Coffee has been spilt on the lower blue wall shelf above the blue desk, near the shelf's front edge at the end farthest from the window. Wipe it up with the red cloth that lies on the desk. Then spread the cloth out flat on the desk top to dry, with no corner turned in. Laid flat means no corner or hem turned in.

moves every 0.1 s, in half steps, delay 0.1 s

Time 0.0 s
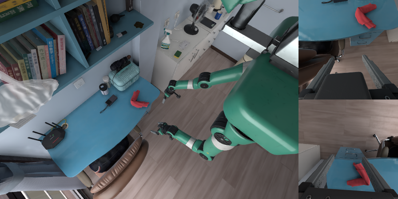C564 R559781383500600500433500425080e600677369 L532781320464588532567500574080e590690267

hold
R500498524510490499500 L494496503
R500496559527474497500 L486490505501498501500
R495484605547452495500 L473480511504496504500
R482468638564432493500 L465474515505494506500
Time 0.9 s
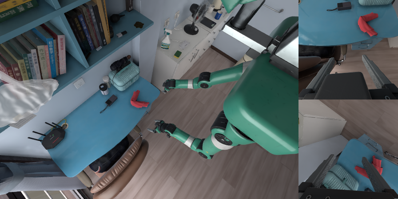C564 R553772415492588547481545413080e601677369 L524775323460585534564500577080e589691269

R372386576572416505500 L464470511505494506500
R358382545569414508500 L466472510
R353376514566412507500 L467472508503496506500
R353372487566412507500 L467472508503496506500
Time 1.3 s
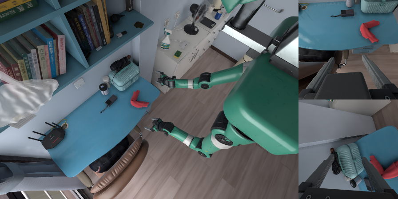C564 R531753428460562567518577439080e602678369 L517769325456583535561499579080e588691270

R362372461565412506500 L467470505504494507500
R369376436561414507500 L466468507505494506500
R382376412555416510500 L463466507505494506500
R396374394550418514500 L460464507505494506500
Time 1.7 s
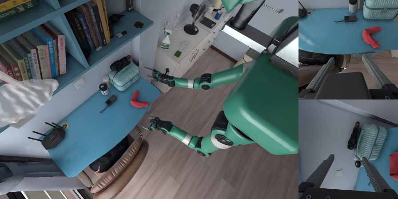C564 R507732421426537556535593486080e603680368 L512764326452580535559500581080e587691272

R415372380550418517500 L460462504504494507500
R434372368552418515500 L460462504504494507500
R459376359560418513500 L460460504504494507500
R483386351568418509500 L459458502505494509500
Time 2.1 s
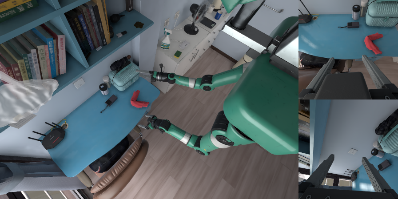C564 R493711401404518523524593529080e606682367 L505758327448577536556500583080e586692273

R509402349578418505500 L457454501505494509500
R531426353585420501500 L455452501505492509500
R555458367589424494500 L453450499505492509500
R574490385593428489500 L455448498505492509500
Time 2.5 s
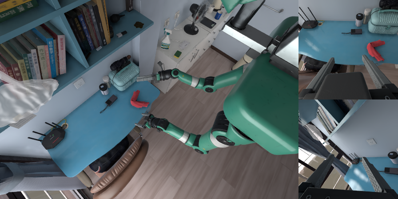C564 R494695376402515484498569573080e611684366 L497750327443574536553500585080e584692275

R591526412594432479500 L455446495505492509500
R606558441594434469500 L455444492507492510500
R623586475590440456500 L455442492507492510500
R636604504581446446500 L458444489505492512500
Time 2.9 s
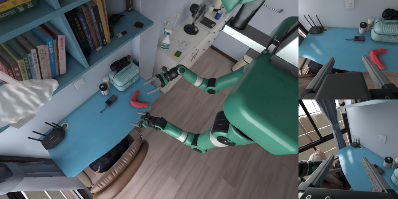C564 R509700362417543463471523593080e616686364 L489741326437569536549499587080e582692276

R631604522565458444500 L462450491504494510500
R613588527548468449500 L471460491502494509500
R580560522530480462500 L480474493
R545532513 L490486495
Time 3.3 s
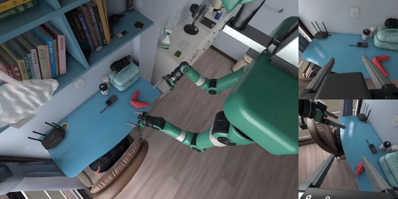C564 R530716364444577469452501588080e618687364 L483732325432565535546500589080e580692278

R518512505506494489500
hold
hold
R500500500500500500500
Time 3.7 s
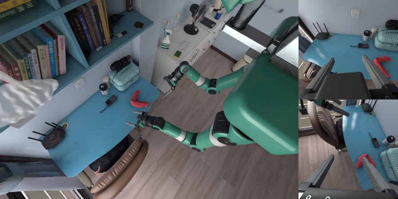C564 R534719366451582471449500586080e617687364 L482731324432564534545500589080e580692278

B501500500
B508500500
B521500499
B536501499
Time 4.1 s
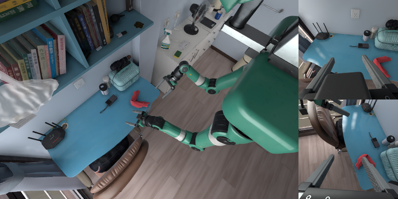C564 R533719367451582471449500586080e617687365 L481731326432564534545500589080e579692279

B548501499
B555501499
B560501498
B561501498
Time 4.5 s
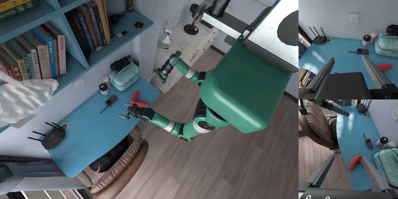C564 R517719381450582471450500586080e602687377 L465731340432564535545500589080e565692291

B558500498
R501500499 B551500499
B542501499
B530501499
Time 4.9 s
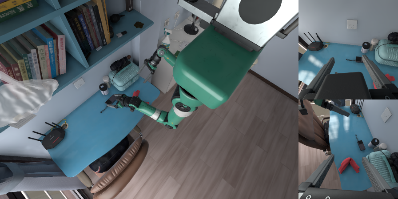C564 R498719398450582471450500587080e584687394 L447731357432564535546500589080e546692308

B516500499
hold
hold
hold
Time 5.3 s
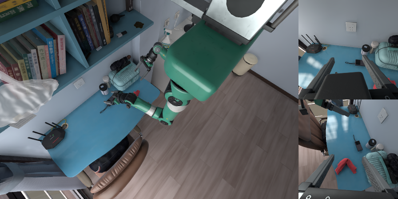C564 R494719402450582471450500587080e577687399 L442731361432564535546500589080e539692314

hold
hold
hold
R500504500 L500504500
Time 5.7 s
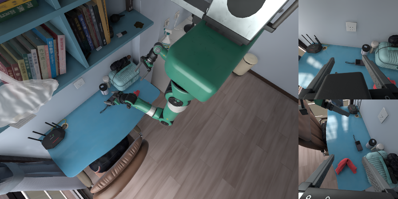C564 R494719402450582471450500587080e578687399 L442731361432564535546500589080e539692313

R500510500e500510500 L500510500e500510500
R500518500e500520500 L500518500e500520500
R500528500e500530500 L500526500e500530500
R500534500e500536500 L500534500e500536500
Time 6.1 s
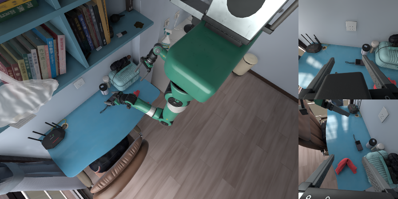C564 R494721402450582471450500587080e578689399 L442733361432564535546500589080e539694314

R500544500e500544500 L500544500e500544500
R500552500e500550500 L500552500e500550500
R500560500e501554499 L500560500e500552500
R500562500e503554500 L500564500e500552500
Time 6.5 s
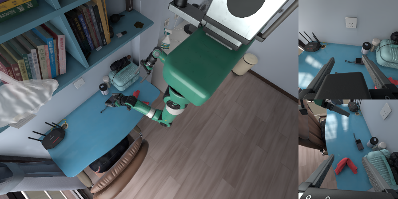C564 R494729402450582471450500587080e578696399 L442741361432564535546500589080e539701314

R500560500e503554500 L500562500e500552500
R500556500e501552499 L500556500e500552500
R500552500e500552500 L500552500e500552500
R500552500e500552500 L500550500e500552500
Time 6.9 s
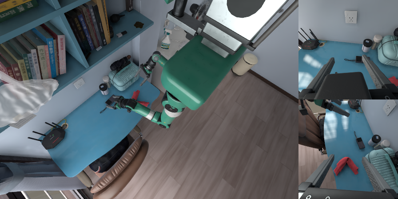C564 R494739402450582471450500587080e578705399 L442752361432564535546500589080e539710314

R500552500e500552500 L500552500e500552500
R500550500e500552500 L500550500e500552500
R500552500e500552500 L500552500e500552500
R500550500e500552500 L500550500e500552500
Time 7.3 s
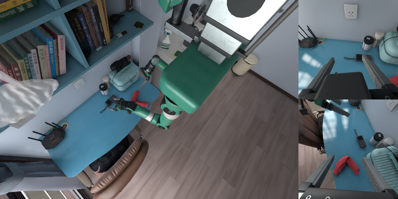C564 R494748402450582471450500587080e578714399 L442761361432564535546500589080e539719314

R500552500e500552500 L500552500e500552500
R500552500e500552500 L500550500e500552500
R500550500e500552500 L500550500e500552500
R500552500e500552500 L500552500e500552500
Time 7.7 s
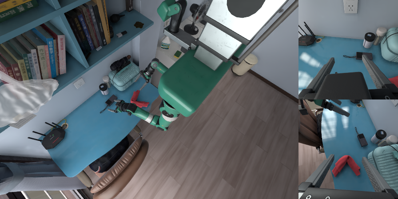C564 R494757402450582471450500587080e578723399 L442769361432564535546500589080e539728314

R500552500e500552500 L500554500e500552500
R500552500e500552500 L500552500e500552500
R500550500e500552500 L500550500e500552500
R500552500e500552500 L500552500e500552500
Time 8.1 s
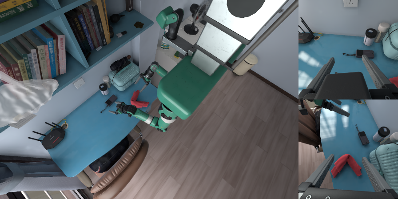C564 R494766402450582471450500587080e578732399 L442779361432564535546500589080e539737314

R500552500e500552500 L500552500e500552500
R500552500e500552500 L500552500e500552500
R500552500e500552500 L500552500e500552500
R500550500e500552500 L500552500e500552500
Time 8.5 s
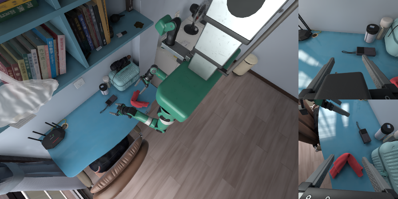C564 R494775402450582471450500587080e578741399 L442788361432564535546500589080e539746314

R500552500e500552500 L500552500e500552500
R500554500e500552500 L500552500e500552500
R500550500e500552500 L500550500e500552500
R500552500e500552500 L500552500e500552500
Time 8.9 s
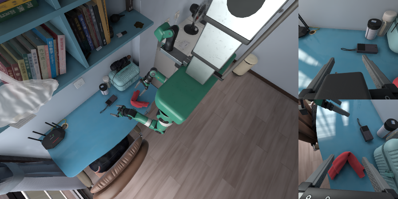C564 R494784402450582471450500587080e578750399 L442797361432564535546500589080e539755314

R500552500e500552500 L500552500e500552500
R500552500e500552500 L500552500e500552500
R500550500e500552500 L500550500e500552500
R500552500e500552500 L500552500e500552500
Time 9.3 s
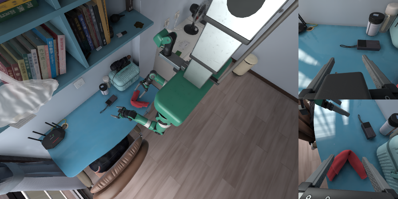C564 R494793402450582471450500587080e578759399 L442805361432564535546500589080e539764314

R500552500e500552500 L500552500e500552500
R500552500e500552500 L500552500e500552500
R500550500e500552500 L500550500e500552500
R500548500e500552500 L500548500e500552500
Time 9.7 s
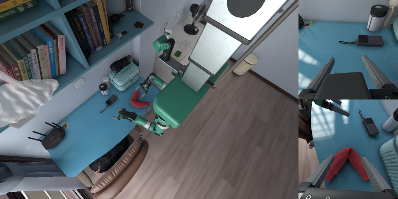C564 R494802402450582471450500587080e578768399 L442814361432564535546500589080e539773314

R500542500e499550501 L500544500e500552500
R500536500e496546501 L500536500e500546500
R500526500e499534501 L500526500e500536500
R500518500e499520501 L500516500e500522500
